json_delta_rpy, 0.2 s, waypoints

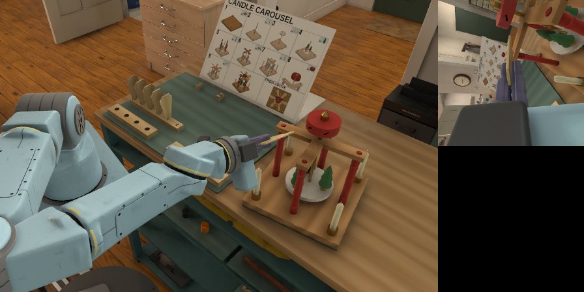R 389 -300 226, 99 3 -17, -12 -55 -83, 2. Base. Camera -30 -710 710, 45 61 -65, 81 -59 1

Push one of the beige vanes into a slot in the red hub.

{"arm": {"position": {"x": 8.5, "y": -8.7, "z": 0.0}, "rotation": {"roll": 2.9, "pitch": -4.1, "yaw": -3.2}, "grip": 0.00}, "base": {"forward": 0.1, "left": -0.3, "turn_left": 0.0}}
